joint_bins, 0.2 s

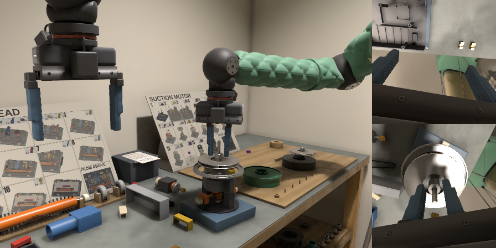R joints 53 28 -84 118 55 -94 139, 531 33 991, 0 0 -100, -79 -62 0, 29. L joints 50 85 -72 138 71 -78 55, 456 407 1107, 0 0 -100, 0 -100 0, 110. Torso joints 930. Base. Camera -29 580 1204, 77 -61 -18, -62 -79 1

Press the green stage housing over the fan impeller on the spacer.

132 129 133 134 135 121 131 66 128 128 128 128 128 128 128 255 129 128 128 128
